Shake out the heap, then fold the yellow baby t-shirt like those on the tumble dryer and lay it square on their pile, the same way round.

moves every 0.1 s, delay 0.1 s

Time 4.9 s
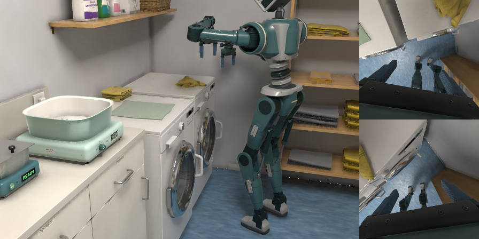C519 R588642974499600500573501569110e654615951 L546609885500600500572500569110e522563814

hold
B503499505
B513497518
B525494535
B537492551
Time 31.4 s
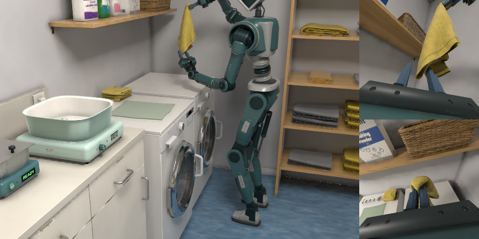C519 R516536953413542526529500596005e596555992 L505609942463438570588500547034e573645846

hold
hold
hold
hold
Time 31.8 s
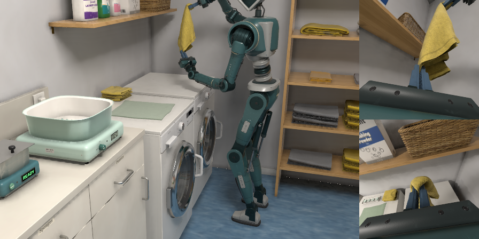C519 R516536953413542526529500596005e596555992 L505609942463438570588500547003e573644846

hold
hold
hold
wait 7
R501502504500499500500 L502498499497503501500
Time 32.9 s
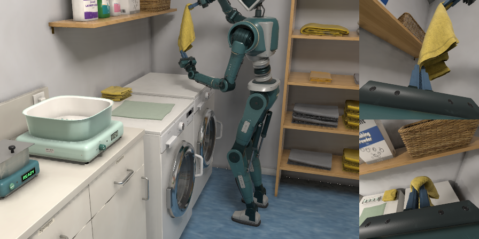C519 R516536953413542526529500596005e596555992 L505609942463438570589500547003e573644846

R503506509500498500500 L504497499494505503500
R505510516500496500500 L507495498491508506500e482499478
R506512520501495501500 L510493497489510507500e477497473
R506513522500495501500 L511492497487511507500e471494469
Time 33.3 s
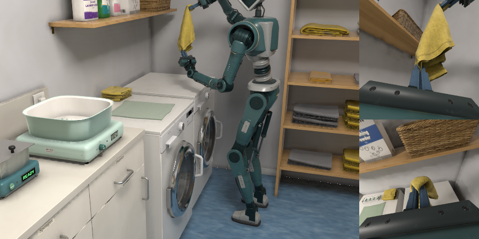C519 R517538956412542524526500597005e600558995 L506608941471442576591507541003e568644840

R506513521500495501500 L510493496487512508500e467490469
R506513522500495501500 L510494496487512508500e465485471
R507513522501495501500 L510494496487512508500e465482473
R507513522501495501500 L511494495487512508500e465479475
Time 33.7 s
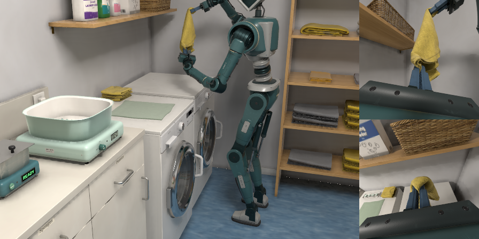C519 R519544967410540517518500598005e613567999 L511604940492457590595524520003e552639825

R506513521500495501500 L510494495487512508500e464474475
R506513521500495501500 L510494495488511507500e464470477
R506514521500494501500 L509494494488511508500e465467480
R506515517500494500500 L508494494487509509500
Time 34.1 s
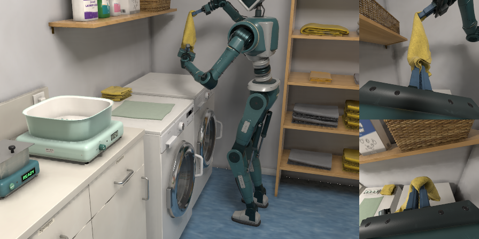C519 R522549975408538512513500599005e622571999 L514602938509471595593535502003e541630818

R505516513500494500500 L506493495486506510500
R503517507500494500500 L504493496486503510500
R503518505500494499500 L503492496485500511500
R503519503500493499500 L501492496485499512500
